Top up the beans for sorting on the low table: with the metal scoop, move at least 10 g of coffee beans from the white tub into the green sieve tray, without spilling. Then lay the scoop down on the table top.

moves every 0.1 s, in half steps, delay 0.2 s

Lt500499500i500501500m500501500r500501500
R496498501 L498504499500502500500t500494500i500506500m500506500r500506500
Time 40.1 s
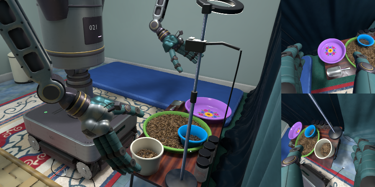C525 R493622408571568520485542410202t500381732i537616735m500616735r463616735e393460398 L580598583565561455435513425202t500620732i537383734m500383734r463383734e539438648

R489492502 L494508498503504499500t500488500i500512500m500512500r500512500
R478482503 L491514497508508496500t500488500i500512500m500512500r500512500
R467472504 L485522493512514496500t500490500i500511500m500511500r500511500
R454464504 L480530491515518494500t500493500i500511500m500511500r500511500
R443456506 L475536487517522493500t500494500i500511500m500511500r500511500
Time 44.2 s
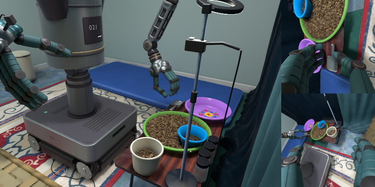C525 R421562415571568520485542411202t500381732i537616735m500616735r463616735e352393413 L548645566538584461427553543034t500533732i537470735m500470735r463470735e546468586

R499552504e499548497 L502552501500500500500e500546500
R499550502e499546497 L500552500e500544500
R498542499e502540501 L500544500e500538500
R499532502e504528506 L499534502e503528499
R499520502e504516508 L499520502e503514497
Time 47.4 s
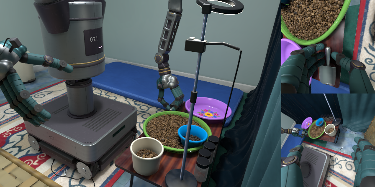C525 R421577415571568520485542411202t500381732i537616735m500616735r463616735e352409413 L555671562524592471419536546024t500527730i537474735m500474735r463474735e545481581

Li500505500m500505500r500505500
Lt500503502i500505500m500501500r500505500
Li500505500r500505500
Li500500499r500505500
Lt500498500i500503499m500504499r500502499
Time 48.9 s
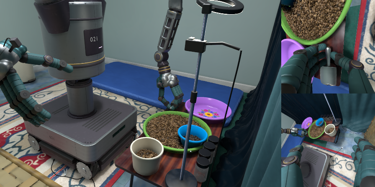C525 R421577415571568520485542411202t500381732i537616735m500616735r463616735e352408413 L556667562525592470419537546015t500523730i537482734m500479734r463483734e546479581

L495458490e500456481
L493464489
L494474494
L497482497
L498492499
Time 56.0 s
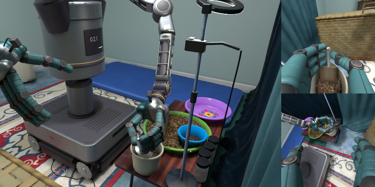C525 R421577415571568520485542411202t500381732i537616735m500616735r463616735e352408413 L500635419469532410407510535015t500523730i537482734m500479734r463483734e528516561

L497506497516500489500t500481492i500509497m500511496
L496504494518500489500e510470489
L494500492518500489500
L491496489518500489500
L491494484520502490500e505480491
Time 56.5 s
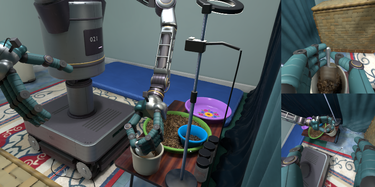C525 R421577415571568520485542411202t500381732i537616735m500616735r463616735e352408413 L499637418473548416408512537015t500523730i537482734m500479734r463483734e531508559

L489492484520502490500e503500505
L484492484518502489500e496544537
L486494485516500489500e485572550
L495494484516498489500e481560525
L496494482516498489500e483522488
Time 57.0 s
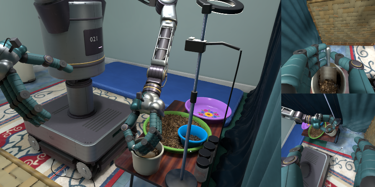C525 R421577415571568520485542411202t500381732i537616735m500616735r463616735e352408413 L496636414477564427410514541015t500523730i537482734m500479734r463483734e532509561

L491500482516500489500e486500466
L489502484516500489500e490478448
L490504486518498489500e489466437
L492502485518498489500
L490504486519500487500
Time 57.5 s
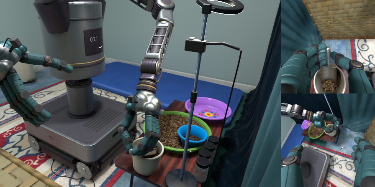C525 R421577415571568520485542411202t500381732i537616735m500616735r463616735e352408413 L494636410484578439411516543015t500523730i537482734m500479734r463483734e528514558

L489506488519500487500
L491506490521500488500
L491508490521500488500e467462423
L491508489521500488500e459452414
L490508486522500486500e450458416
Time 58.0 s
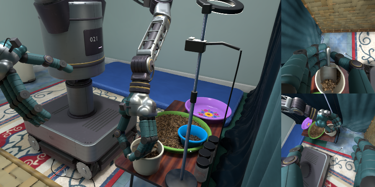C525 R421577415571568520485542411202t500381732i537616735m500616735r463616735e352408413 L493638407493588453413517546015t500523730i537482734m500479734r463483734e522506541

L491502484522500486500e443472418
L487502481524500485500
L485500476524500485500
L481498475522500486500
L485496476517500487500
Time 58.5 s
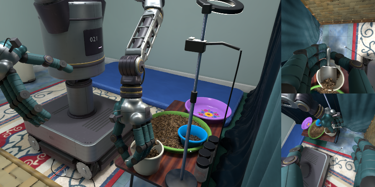C525 R421577415571568520485542411202t500381732i537616735m500616735r463616735e352408413 L491640403503596471415517549015t500523730i537482734m500479734r463483734e509498521

L487496481512500489500
L491498489509500492500
L495500496
L498498499499500496500
hold
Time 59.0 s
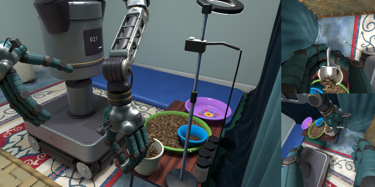C525 R421577415571568520485542411202t500381732i537616735m500616735r463616735e352408413 L488640398511599487416516552015t500523730i537482734m500479734r463483734e491499506

hold
hold
hold
L502498501
hold
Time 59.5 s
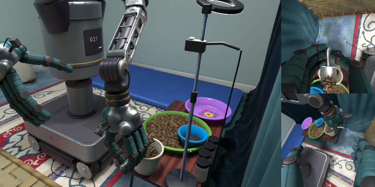C525 R421577415571568520485542411202t500381732i537616735m500616735r463616735e352408413 L487640398513598486416518552015t500523730i537482734m500479734r463483734e490499506

L502498501
L499498502
L499498502500500500500
hold
hold
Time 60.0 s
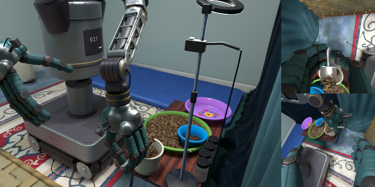C525 R421577415571568520485542411202t500381732i537616735m500616735r463616735e352408413 L488639398512598486416518552015t500523730i537482734m500479734r463483734e490499506

hold
hold
hold
hold
hold
hold
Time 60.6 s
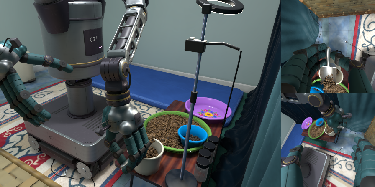C525 R421577415571568520485542411202t500381732i537616735m500616735r463616735e352408413 L488639398512598486416518552015t500523730i537482734m500479734r463483734e490499506

hold
L505498510
L511498523500498500500
L521496539e545490530
L528496554499496502500
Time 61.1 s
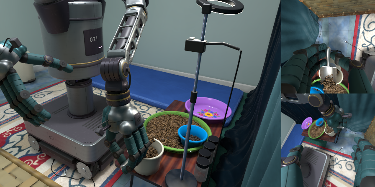C525 R421577415571568520485542411202t500381732i537616735m500616735r463616735e352408413 L488639398512598486416518552015t500523730i537482734m500479734r463483734e491498506

L537496572499496504500
L544494582499496504500
L550494589499494504500e578476569
L550494591499494504500e572482573
L550496591501494504500e565480570
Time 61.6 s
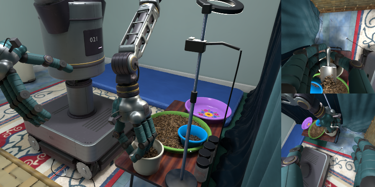C525 R421577415571568520485542411202t500381732i537616735m500616735r463616735e352408413 L496638413512598483415519548015t500523730i537482734m500479734r463483734e509492518

L550494589501494503500e559480570
L552496591501494503500
L550496591501494503500
L548496588501494504500
L547496586499492504500e544486582
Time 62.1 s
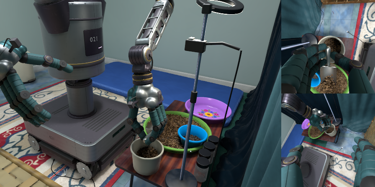C525 R421577415571568520485542411202t500381732i537616735m500616735r463616735e352408413 L509637437511597480412519543015t500523730i537482734m500479734r463483734e528486539

L547492579494492506500e543486591
L543490574489492507500e541490603
L540488562482492511500e538496614
L536488555477492513500
L537486548472492514500
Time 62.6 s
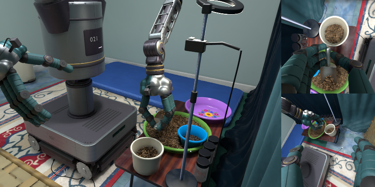C525 R421577415571568520485542411202t500381732i537616735m500616735r463616735e352408413 L522635458509596474408518536015t500523730i537482734m500479734r463483734e541483564

L533484547470492513500
L531484544468492513500
L531484544466490514500
L531484544466490514500
L531484544466488514500
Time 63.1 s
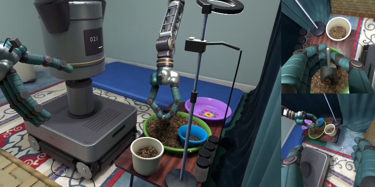C525 R421577415571568520485542411202t500381732i537616735m500616735r463616735e352408413 L530630469500587451404515525015t500523730i537482734m500479734r463483734e546488599

L530484544468488513500
L527484545468486513500
L528482543466486512500
L530484544466486512500
L528486543466486512500
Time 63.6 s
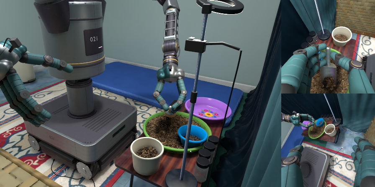C525 R421577415571568520485542411202t500381732i537616735m500616735r463616735e352409413 L538625480497569428401508511015t500523730i537482734m500479734r463483734e539498631

L526486542468486513500e461536561
L524490546468486513500e459542554
L524492548466486512500e462540544
L521496549467486510500t500480492i500508498r500507498e460544537
L519500551467488510500e459550528
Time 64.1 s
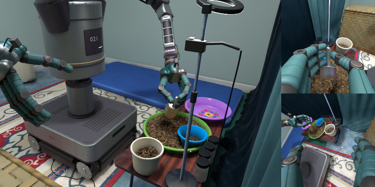C525 R421577415571568520485542411202t500381732i537616735m500616735r463616735e352409413 L546620491501545410400497498015t500523730i537482734m500479734r463483734e529507650

L518502554467488510500
L517506556466488512500
L516506554465488509500
L516504552465488509500e454568497
L512506553465488509500i500510497r500508497e451570494
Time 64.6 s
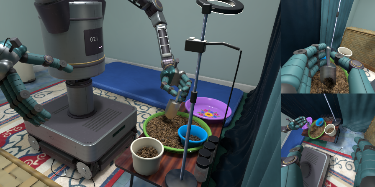C525 R421577415571568520485542411202t500381732i537616735m500616735r463616735e352409413 L551618504508516402402485490015t500522730i537481735m500479735r463482734e519519657

L512506553467488510500e459564484
L508504551467486510500e466560476
L506500551465484509500
L500502549466484507500
L499500548465484505500e452566467
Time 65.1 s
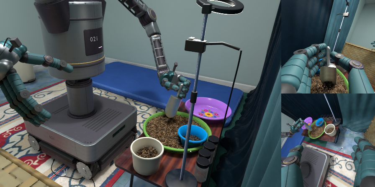C525 R421577415571568520485542411202t500381732i537616735m500616735r463616735e352408413 L555617519517487402405473487015t500522730i537481735m500479735r463482734e509535654

L495496547465484503500e460560457
L492494544466484501500
L488492536471486499500
L489494528475488498500e484534454
L492494518481492500500e515516450
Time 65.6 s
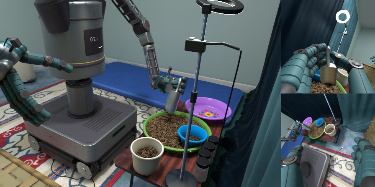C525 R421577415571568520485542411202t500381732i537616735m500616735r463616735e352408413 L555615532530460414408465484015t500522730i537481735m500479735r463483734e497551646

L495496509487494500500e525504456
L499498504e518502472
L503498499496498499500e505502485
Le502502494
L499502497
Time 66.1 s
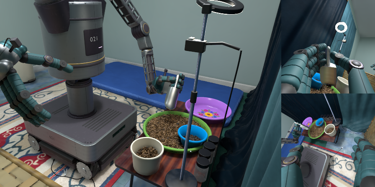C525 R421577415571568520485542411202t500381732i537616735m500616735r463616735e352408413 L553613538535448422409463483015t500522730i537481735m500479734r463483734e497555637

hold
hold
hold
L500502500
L500504500
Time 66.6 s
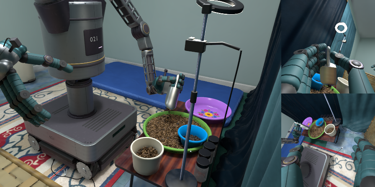C525 R421577415571568520485542411202t500381732i537616735m500616735r463616735e352409413 L553612538535448423408463483015t500522730i537481735m500479734r463483734e497555636

Le506498494
hold
L500500500
hold
L499500497500502500500
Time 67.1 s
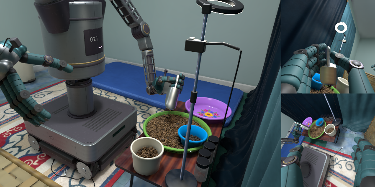C525 R421577415571568520485542411202t500381732i537616735m500616735r463616735e352409413 L553613538535448422408463483015t500522730i537481735m500479734r463483734e497555635

L498498493503504499500
L498492482509506497500
L497484472515510494500
L496478461520514492500t500481492i500510496
L493474451526518492500
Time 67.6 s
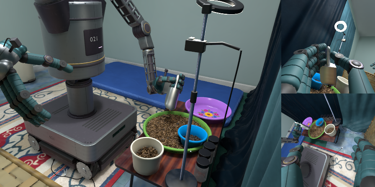C525 R421577415571568520485542411202t500381732i537616735m500616735r463616735e352409413 L552612535533450420408465484015t500522730i537481735m500479734r463483734e500553637

L493470445530520491500
L492468442531520489500e580396521
L491468440530522487500e575396509
L489468439530522487500
L486470436529522489500
